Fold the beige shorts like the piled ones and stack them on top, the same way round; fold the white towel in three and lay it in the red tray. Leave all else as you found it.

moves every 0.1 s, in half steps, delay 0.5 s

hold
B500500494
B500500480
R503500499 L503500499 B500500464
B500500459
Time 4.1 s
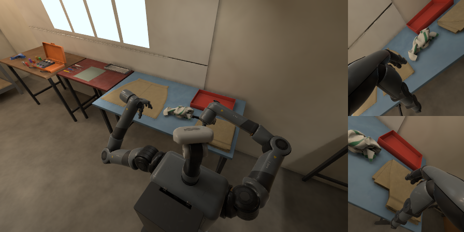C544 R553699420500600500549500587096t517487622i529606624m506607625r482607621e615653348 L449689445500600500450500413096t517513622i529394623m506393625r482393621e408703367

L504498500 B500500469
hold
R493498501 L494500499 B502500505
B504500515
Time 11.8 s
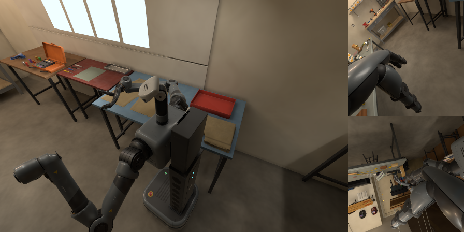C544 R377664454416472452530549418096t517487622i529606623m506607625r482607621e493678509 L346689331500600500583500445096t517513622i529394623m506393625r482393621e421703284

R537574673397544451500e560496493
R549584689402556454500e556496491
R568586712419568456500
R586578716442572458500
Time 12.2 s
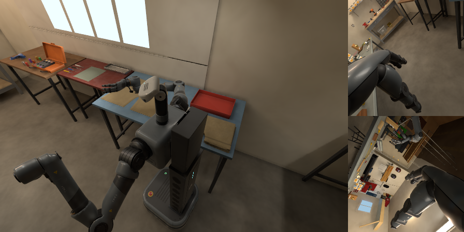C544 R375669492400502498501467406096t517487622i529606623m506607625r482607621e507681510 L346689331500600500583500445096t517513622i529394623m506393625r482393621e421703285

R600566702463570460500
R609552676475564461500e525500493
R620548652477556462500e523500492
R624542626476550464500e518504493
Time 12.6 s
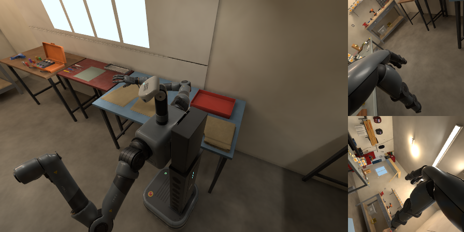C544 R385688533412545518452421461096t517487622i529606623m506607625r482607621e520679509 L346689331500600500583500445096t517513622i529394623m506393625r482393621e421703284

R628540601473544467500e516504494
R627536579471540470500e516500494
R619532558472534473500e512494497
R609526540474530476500e513490495
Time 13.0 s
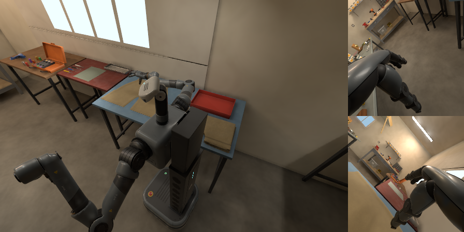C544 R408702575444574537425436515096t517487622i529606623m506607625r482607621e527677507 L346689331500600500583500445096t517513622i529394623m506393625r482393621e421704284

R600522526474524480500e510496498
R591518515475520483500e511496496
R577516507478518486500e511494496
R565510502480514487500e505494498
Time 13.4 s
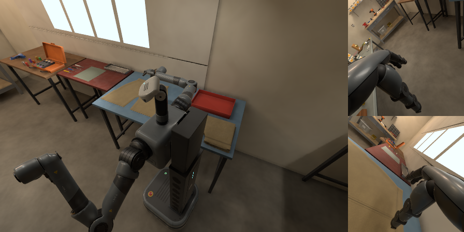C544 R437712595474591532423461551096t517487622i529606623m506607625r482607621e531677506 L346689331500600500583500445096t517513622i529394623m506393625r482393621e421703284

R555508498481510489500e503498499
R541504496485508494500
R533504495489506495500
R523502497491504496500
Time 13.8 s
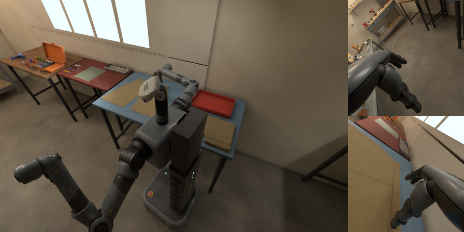C544 R459717600492598516430483570096t517487622i529606623m506607625r482607621e534676505 L346689331500600500583500445096t517513622i529394623m506393625r482393621e421704284

R512500498
R503500499
hold
hold
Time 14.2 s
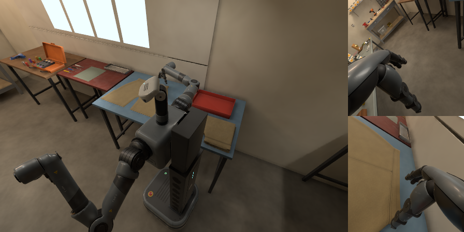C544 R470718599498600503435497576096t517487622i529606623m506607625r482607621e535675505 L346689331500600500583500445096t517513622i529394623m506393625r482393621e421704284

hold
L499500502
L498502506503500499500
L496506515505500498500
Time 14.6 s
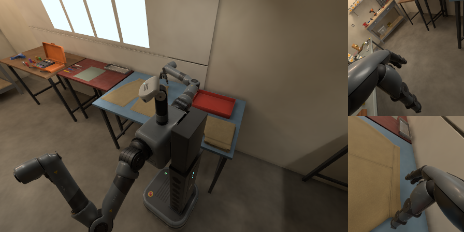C544 R472719598500600500436500577096t517487622i529606623m506607625r482607621e536674504 L346689331500600500583500445096t517513622i529394623m506393625r482393621e421704284

L493512527509500495500e487514514
L490514539514500493500e482520523
L486516553517500492500e477522527
L484520567519502491500e472524534
L484520582523502488500e467526540
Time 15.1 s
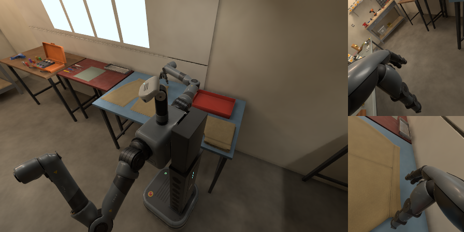C544 R472719598500600500436500577096t517487622i529606623m506607625r482607621e536674504 L346689332501600502583500445096t517513622i529394623m506393625r482393621e421704285

L487516601523502486500e462528549
L491512616524506484500e458526558
L497508634527508483500e454524567
L506500648525510482500e450520574
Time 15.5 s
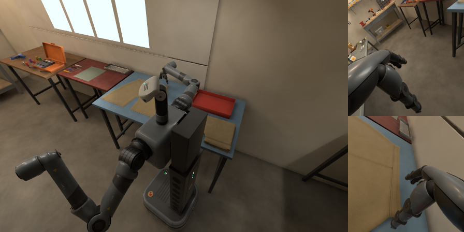C544 R472719598500600500436500577096t517487622i529606623m506607625r482607621e536674504 L344693342506599512583501444096t517513622i529394623m506393625r482393621e417707289

L518492665523512482500e448514584
L532482677521514481500e447506593
L553474686518518479500e446498599
L573466690514520482500
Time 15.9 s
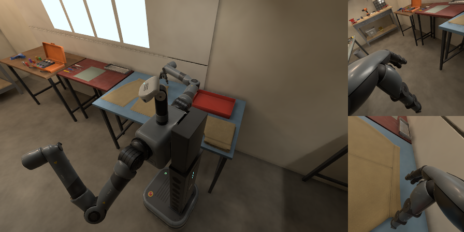C544 R472718598500600500436500577096t517487622i529606623m506607625r482607621e536674504 L342696366519594529581502442096t517513622i529394623m506393625r482393621e409712300

L592460690509520484500
L614458684506522487500
L637458677502524490500e467458612
L652462662498522495500e471444607
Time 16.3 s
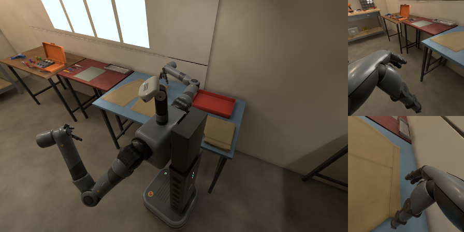C544 R472719598500600500436500577096t517487622i529606623m506607625r482607621e536674504 L348693404536584540575499434096t517513622i529394623m506393625r482393621e397715318

L666472641492520499500e482438608
L675484624489520504500e492432605
L675498604487516510500e500426600
L669516582486512513500e508422593
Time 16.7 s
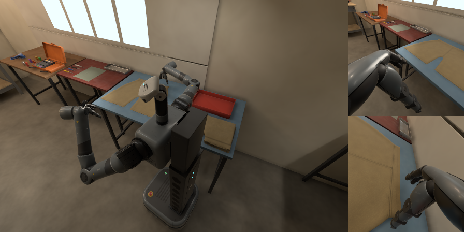C544 R472719598500600500436500577096t517487622i529606623m506607625r482607621e536674504 L370684445552577536562494422096t517513622i529394623m506393625r482393621e386710342

L660530564486510518500e516424583
L642542548487508520500e524424576
L623554533488506523500e531426570
L602562522489502526500e535432561
